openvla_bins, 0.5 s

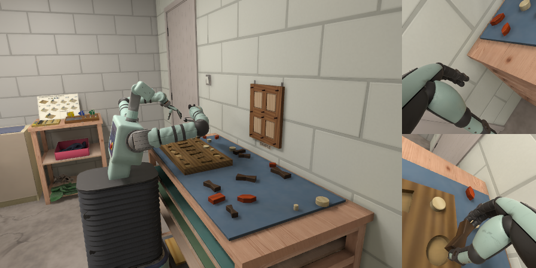R -11 5 1771, 3 96 26, 27 -26 93, 46, tips 13 9 104, 18 67 105, 4 67 106. L -214 -128 2082, 3 97 26, -99 7 -14, 81, tips 13 10 103, 18 -89 104, 3 -90 105. Base. Camera 568, -3 -96 -27

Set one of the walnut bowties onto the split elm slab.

81 129 128 130 193 146 97 128 129 128 128 128 128 128 128 128 128 128 128 128 128 128 255 128 128 128 128 128 128 128 128 128 128 128 128
